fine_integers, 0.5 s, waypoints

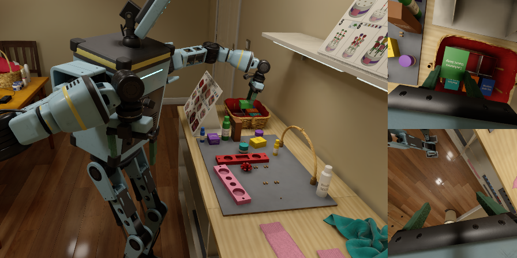R 299 -366 1139, 0 0 -100, 99 17 0, 110. L 361 654 987, -22 -14 -97, -54 84 0, 54. Base. Camera 748 -928 1576, -38 81 -44, 90 44 3
29880,-36649,113881,-20260,-23967,-38,11000,36081,65355,98717,8055,-27741,1017,5364,0,0,0

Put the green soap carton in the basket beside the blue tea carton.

29726,-36403,114005,-20278,-23987,-24,11000,35940,65576,98644,8051,-27739,1059,5105,-4092,5631,38
